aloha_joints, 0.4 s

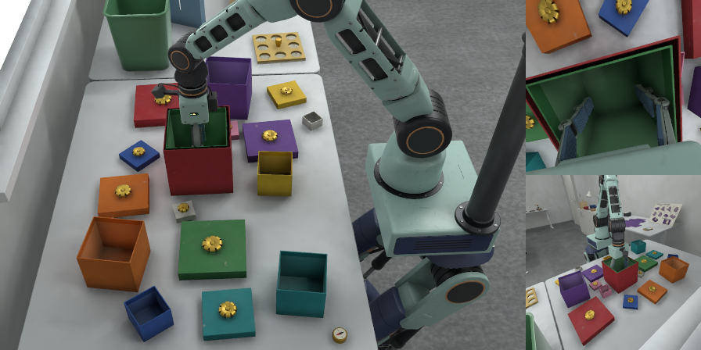R joints 5 32 -19 102 13 48 -31, 494 -164 876, -1 0 -100, 2 -100 0, 93. Torso joints 305. Base. Camera 390 899 1857, -3 -70 -71, -100 5 0
[0.085, 0.563, -0.329, 1.783, 0.232, 0.841, -0.545, 0.67, 0.305, 0.000, 0.000, 0.000]

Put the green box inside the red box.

[0.092, 0.582, -0.320, 1.793, 0.240, 0.809, -0.550, 0.68, 0.305, 0.000, 0.000, 0.000]
